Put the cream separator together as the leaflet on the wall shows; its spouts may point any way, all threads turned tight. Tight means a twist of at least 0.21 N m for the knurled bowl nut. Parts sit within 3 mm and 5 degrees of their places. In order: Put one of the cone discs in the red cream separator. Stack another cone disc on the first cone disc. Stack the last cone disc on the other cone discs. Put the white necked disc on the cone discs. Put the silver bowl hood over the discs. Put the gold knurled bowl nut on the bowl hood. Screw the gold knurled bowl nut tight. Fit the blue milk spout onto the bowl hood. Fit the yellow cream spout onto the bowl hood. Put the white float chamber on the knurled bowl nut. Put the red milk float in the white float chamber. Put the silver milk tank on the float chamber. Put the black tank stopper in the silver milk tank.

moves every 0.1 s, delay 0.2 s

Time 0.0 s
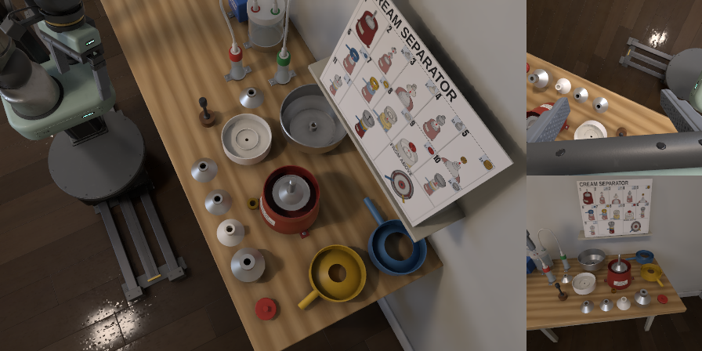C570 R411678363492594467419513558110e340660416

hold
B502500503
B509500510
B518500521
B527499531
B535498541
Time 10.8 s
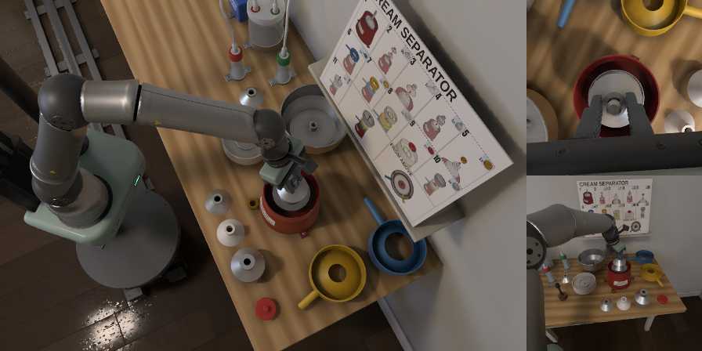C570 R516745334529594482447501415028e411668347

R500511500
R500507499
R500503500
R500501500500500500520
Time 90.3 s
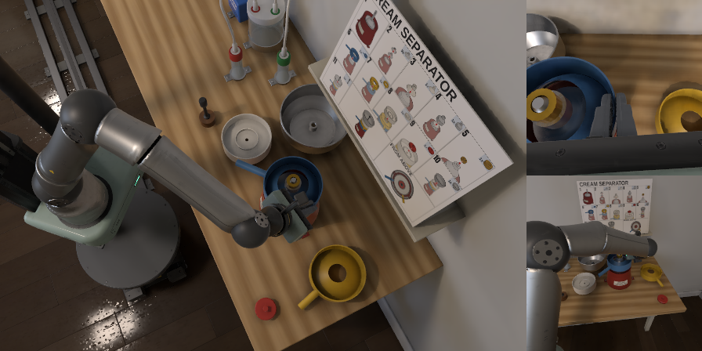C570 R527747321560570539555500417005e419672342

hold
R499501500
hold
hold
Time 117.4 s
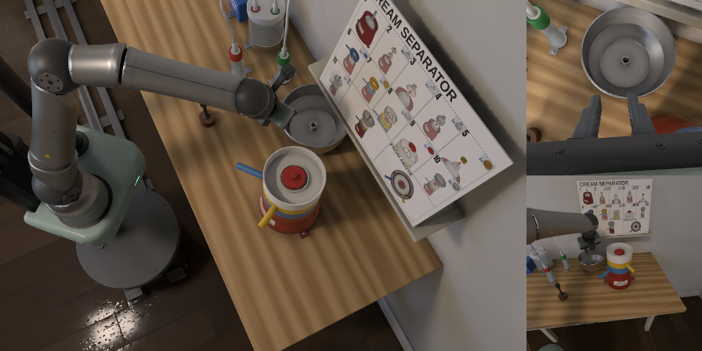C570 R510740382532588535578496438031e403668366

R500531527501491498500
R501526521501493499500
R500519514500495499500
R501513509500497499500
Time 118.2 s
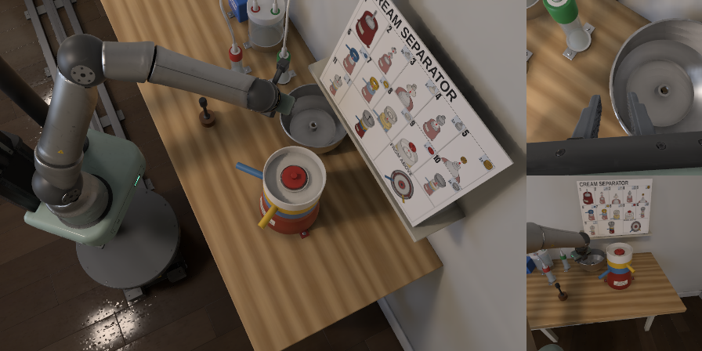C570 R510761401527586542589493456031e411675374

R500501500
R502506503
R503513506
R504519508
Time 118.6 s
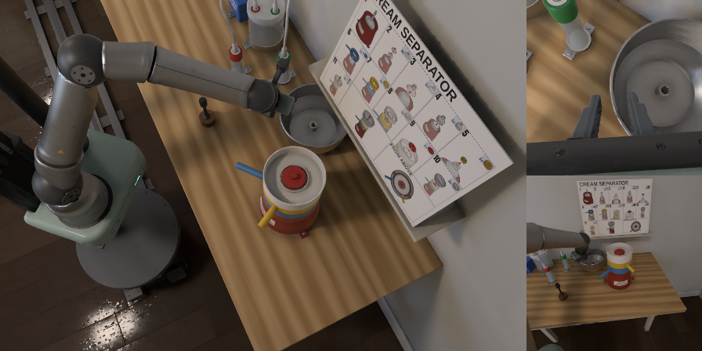C570 R510762401528586542589493456031e411675374

R505522509
R505521509
R504517509
R502512506
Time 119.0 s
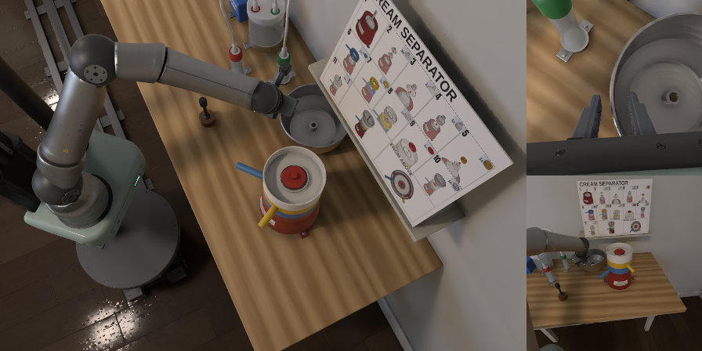C570 R513771405527586542589493455031e415679377

R502507503
R501503501
hold
hold
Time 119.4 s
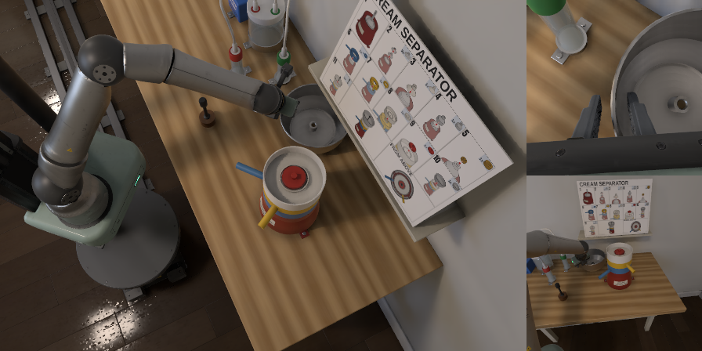C570 R513775407527586542589493456031e418681378

R500500500500500501469
hold
hold
hold
hold
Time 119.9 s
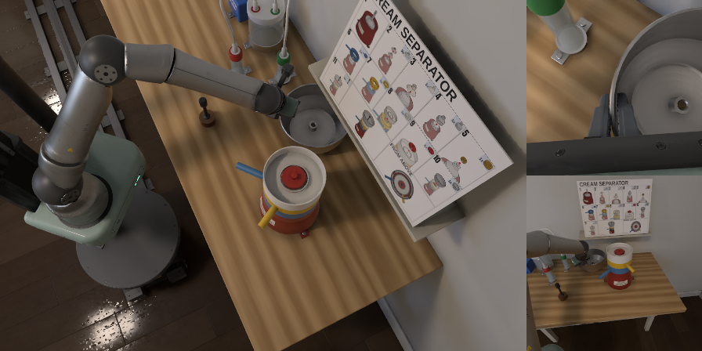C570 R514775407527587542589494456005e418682379

hold
R494494497
R487488494
R478480490500502499500
R470474487499503499500e466475489
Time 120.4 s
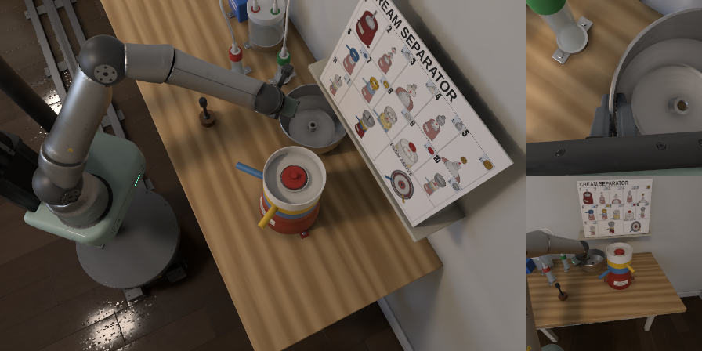C570 R512775407526587543589495456005e417681378

R464469486499504499500
R462466487500504499500
R463462487500504499500
R466459489499504500500
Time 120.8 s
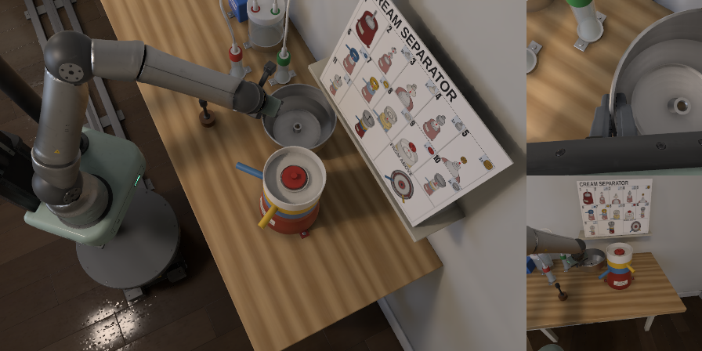C570 R500764402528587541587495451005e404671372

R470456492499504500500
R474453494500504499500
R481450495500504499500
R488448495500504500500
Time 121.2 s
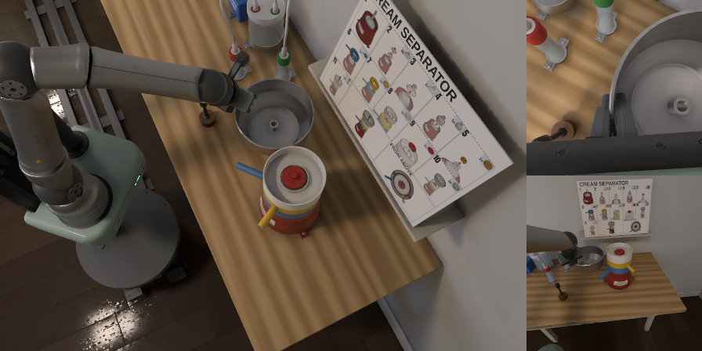C570 R485747397531587539583495445005e385660357

R498447494499504499500
R507447491499504499500
R518453484500504499500
R526460476500504499500
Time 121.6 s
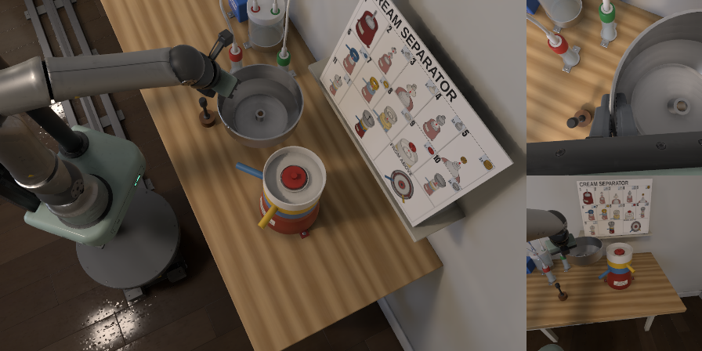C570 R479725394534587537579495439005e376657340

R530472466499504499500
R530484459499505499500
R526495453499505499500e514504517
R522503452499505499500
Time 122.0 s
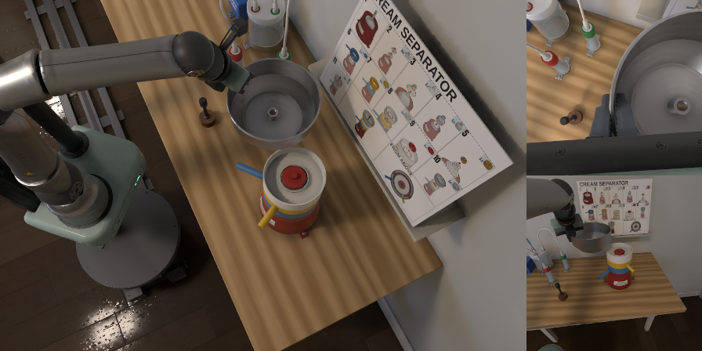C570 R489708384535587535576495435005e379658344

R516507455499505498500
R512510459499504499500
R506509471499503499500
R504508482
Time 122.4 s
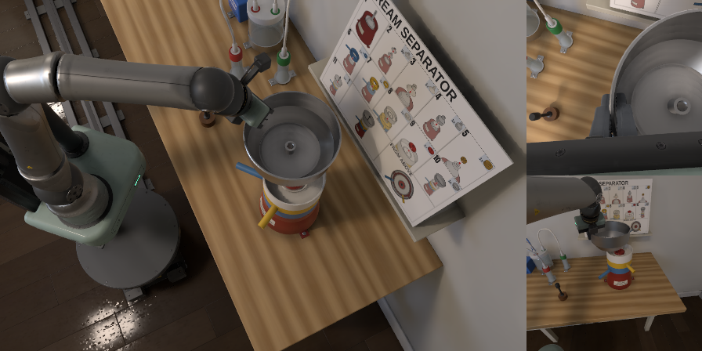C570 R499708363538587532571495429005e386659350

R501503491
hold
hold
hold
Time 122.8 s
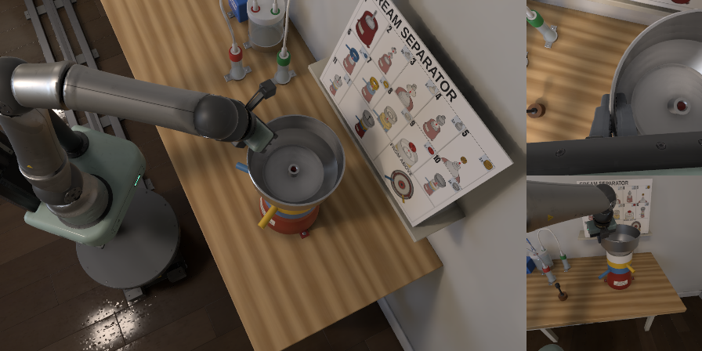C570 R501712354539587531569495428005e388660350

R501503499498500498500
R502507500
R502507500498500499500
R501506500
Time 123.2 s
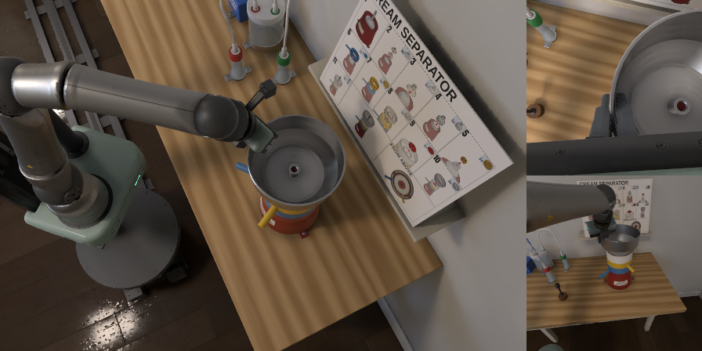C570 R501713354540587531569494428005e388660350

hold
hold
hold
R500500499500500500525
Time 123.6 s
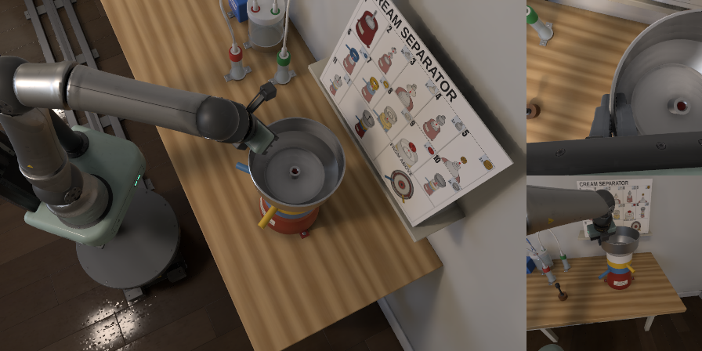C570 R501715354540587530569493428005e388660351

hold
hold
hold
hold
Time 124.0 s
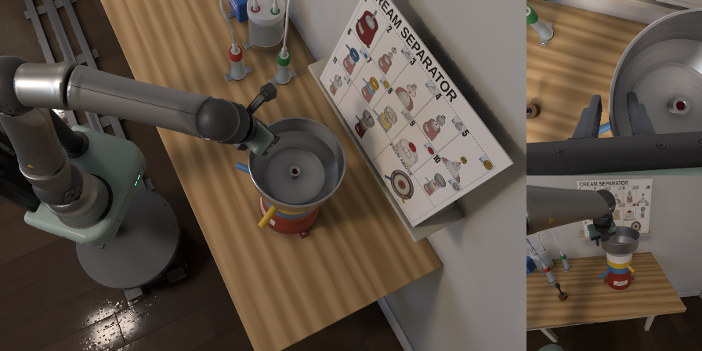C570 R501715354540587530569494428030e389660351

hold
R499493499
R497484498
R494476497
R492473497
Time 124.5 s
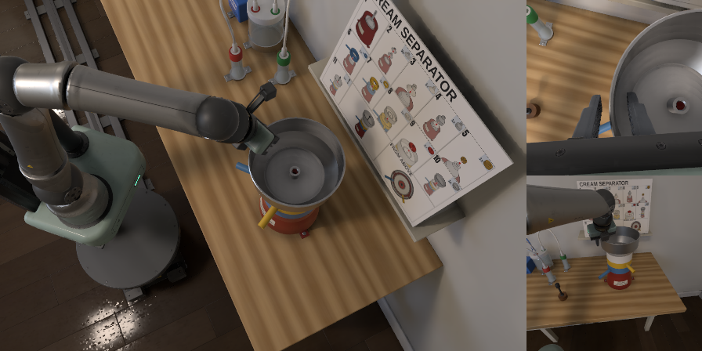C570 R501714354540587530569493428030e388660350

R487476502
R480482509500500501500
R473495519499500502500
R468509526499499502500
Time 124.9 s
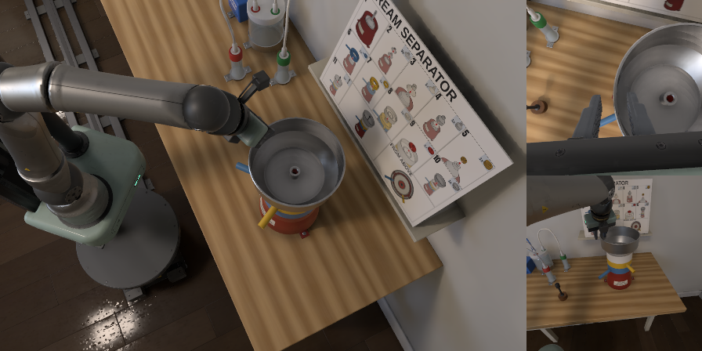C570 R497703353540587530569493428030e384659346

R468520530499499503500
R470527530499500503503
R473532530499499503500
R474533529499499503504e495501489
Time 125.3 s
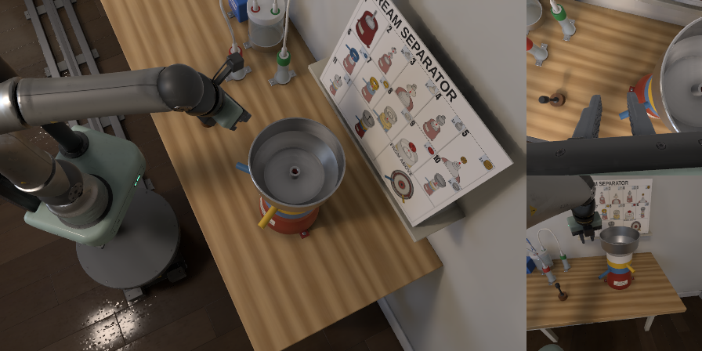C570 R484706364537588529569494428030e373657331

R476535529499499504500e498500494
R476536529499499504504
R476537528498499503500
R476537528498499503500
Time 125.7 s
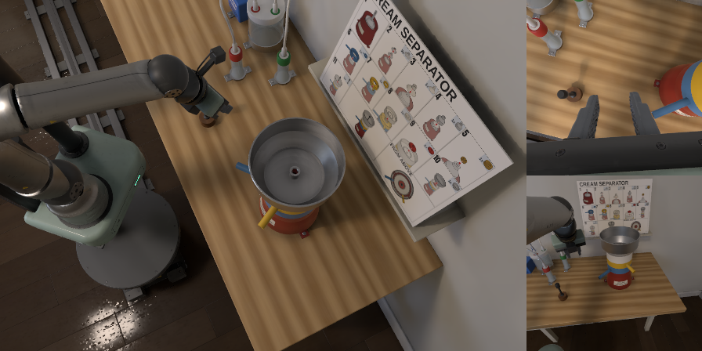C570 R474719375533590528570496429036e370658326

R477537528499500503500
R478537527499500503500
R480534524499499503500
R484529521499499503503
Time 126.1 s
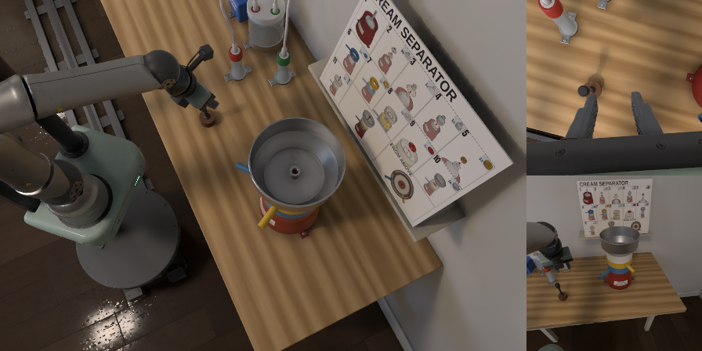C570 R462738390528593525571498430040e371657330

R489522515
R493515509
R496507504
hold
